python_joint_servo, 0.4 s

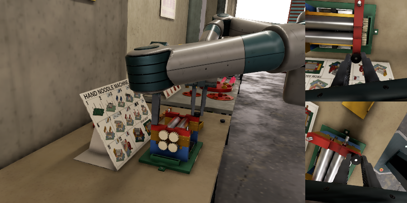R joints 100 4 -109 112 -88 69 -15, 442 78 158, 0 1 -100, -85 -52 0, 27. L joints 74 54 -78 119 -99 94 91, 520 280 158, 0 0 -100, -45 89 0, 27. Torso joints 759. Base. Camera 8 1020 483, 56 -78 -27, -80 -59 5
right.servo_j([1.743, 0.067, -1.907, 1.960, -1.535, 1.199, -0.266])
right.gripper.move(0.027)
left.servo_j([1.286, 0.939, -1.359, 2.079, -1.727, 1.634, 1.583])
left.gripper.move(0.027)
torso.move(0.759)
base.move(0.000, 0.000, 0.000)

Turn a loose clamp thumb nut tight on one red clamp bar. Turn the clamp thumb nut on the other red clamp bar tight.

right.servo_j([1.759, 0.057, -1.925, 1.962, -1.532, 1.181, 0.742])
right.gripper.move(0.000)
left.servo_j([1.316, 0.942, -1.400, 2.077, -1.719, 1.612, 0.917])
left.gripper.move(0.000)
